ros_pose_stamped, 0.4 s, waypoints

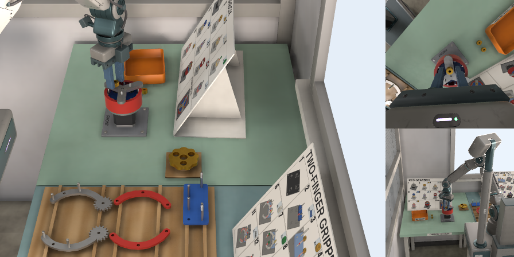R 411 339 128, 1 0 -100, 55 83 1, 28. Base. Camera 631 -1023 1104, -1 77 -64, 100 1 0
pose: {position: {x: 0.4111, y: 0.3388, z: 0.1283}, orientation: {x: 0.288, y: 0.958, z: 0.003, w: 0.004}}
gripper: {position: 0.0276}
base: {forward: 0.0000, left: 0.0000, turn_left: 0.000}

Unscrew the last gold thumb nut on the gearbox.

pose: {position: {x: 0.4105, y: 0.3391, z: 0.1277}, orientation: {x: 0.664, y: 0.748, z: 0.002, w: 0.002}}
base: {forward: 0.0000, left: 0.0001, turn_left: 0.000}
